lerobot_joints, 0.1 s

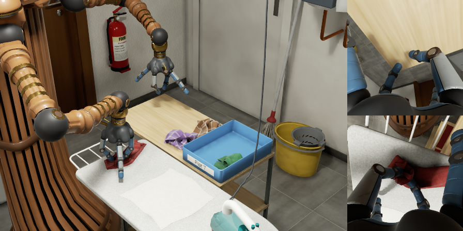R joints 42 71 -120 123 63 -79 55, 420 -107 909, -11 -4 -99, 82 56 -11, 19, tips 0 -21 178, 131 0 169, 0 18 177, -130 0 169. L joints 92 77 -116 132 62 -81 127, 417 412 979, 0 0 -100, -15 -99 0, 34, tips 0 27 179, 146 0 157, 0 -27 179, -146 0 158. Torso joints 490. Base. Camera 1269 -1575 2124, -32 80 -52, 93 36 -2
{"right_j1.pos": 42.4, "right_j2.pos": 71.2, "right_j3.pos": -120.3, "right_j4.pos": 123.4, "right_j5.pos": 63.0, "right_j6.pos": -79.5, "right_j7.pos": 54.7, "right_grip.pos": 10, "right_thumb_x.pos": 0.0, "right_thumb_y.pos": -21.4, "right_thumb_z.pos": 177.5, "right_index_x.pos": 131.3, "right_index_y.pos": 0.0, "right_index_z.pos": 169.0, "right_middle_x.pos": 0.4, "right_middle_y.pos": 17.5, "right_middle_z.pos": 176.9, "right_ring_x.pos": -130.2, "right_ring_y.pos": 0.0, "right_ring_z.pos": 169.4, "left_j1.pos": 91.7, "left_j2.pos": 76.9, "left_j3.pos": -115.8, "left_j4.pos": 132.2, "left_j5.pos": 62.5, "left_j6.pos": -80.7, "left_j7.pos": 126.9, "left_grip.pos": 17, "left_thumb_x.pos": 0.0, "left_thumb_y.pos": 26.7, "left_thumb_z.pos": 178.7, "left_index_x.pos": 146.0, "left_index_y.pos": 0.0, "left_index_z.pos": 157.5, "left_middle_x.pos": -0.3, "left_middle_y.pos": -26.8, "left_middle_z.pos": 179.3, "left_ring_x.pos": -145.7, "left_ring_y.pos": 0.0, "left_ring_z.pos": 157.7, "t1.pos": 490.2, "forward.pos": 0.0, "left.pos": 0.0, "turn_left.pos": 0.0}

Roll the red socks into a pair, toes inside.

{"right_j1.pos": 42.4, "right_j2.pos": 71.2, "right_j3.pos": -120.2, "right_j4.pos": 123.4, "right_j5.pos": 63.0, "right_j6.pos": -79.5, "right_j7.pos": 54.7, "right_grip.pos": 11, "right_thumb_x.pos": 0.0, "right_thumb_y.pos": -22.2, "right_thumb_z.pos": 178.3, "right_index_x.pos": 138.0, "right_index_y.pos": 0.0, "right_index_z.pos": 163.9, "right_middle_x.pos": 0.4, "right_middle_y.pos": 19.0, "right_middle_z.pos": 177.8, "right_ring_x.pos": -138.2, "right_ring_y.pos": 0.0, "right_ring_z.pos": 163.8, "left_j1.pos": 91.7, "left_j2.pos": 76.9, "left_j3.pos": -115.8, "left_j4.pos": 132.2, "left_j5.pos": 62.5, "left_j6.pos": -80.7, "left_j7.pos": 126.9, "left_grip.pos": 18, "left_thumb_x.pos": 0.0, "left_thumb_y.pos": 26.7, "left_thumb_z.pos": 178.8, "left_index_x.pos": 146.4, "left_index_y.pos": 0.0, "left_index_z.pos": 157.4, "left_middle_x.pos": -0.3, "left_middle_y.pos": -26.7, "left_middle_z.pos": 179.3, "left_ring_x.pos": -146.0, "left_ring_y.pos": 0.0, "left_ring_z.pos": 157.4, "t1.pos": 490.2, "forward.pos": 0.0, "left.pos": 0.0, "turn_left.pos": 0.0}
